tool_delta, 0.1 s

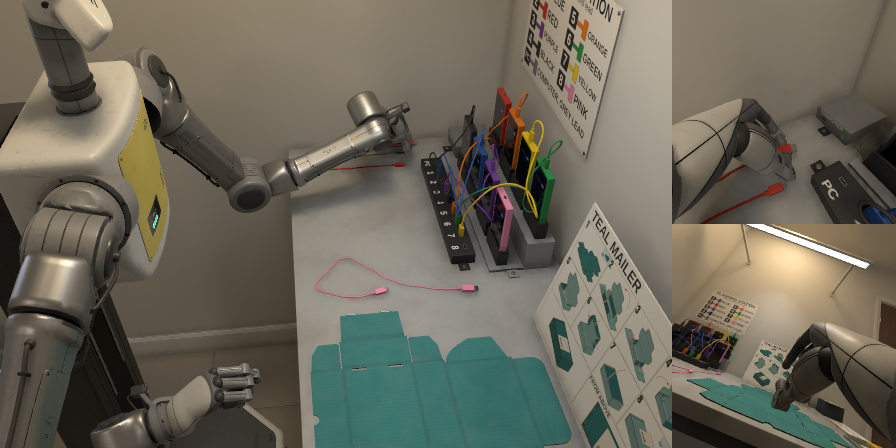R -177 926 662, 81 44 38, 47 -88 2, 9, tips 17 33 122, 18 68 124, 7 47 81, -11 44 71. L 159 976 1461, 50 87 -3, -5 0 -100, 3, tips 18 -37 121, 19 -64 123, 7 -49 66, -11 -47 59. Base. Camera 1025, -3 65 76, 100 4 0

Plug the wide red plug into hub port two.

R500500500t500500500i500500500m500500500r500500500 L500500500500500500497t501486495i503514493m500500501r500500501
